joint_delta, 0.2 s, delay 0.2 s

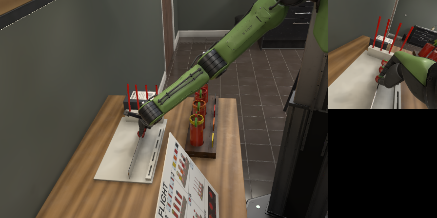R joints 14 39 49 -91 146, 309 -631 901, 6 -33 -94, -94 -34 6, 0, tips 15 38 124, 16 55 126, 6 44 71, -10 40 63. Torso joints 890. Base. Camera 1088 -24 1644, -71 -45 -55, -50 86 -6

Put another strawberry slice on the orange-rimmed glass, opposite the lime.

R432522656429474500t501507498i501492497m500500496r500500496 B500500500
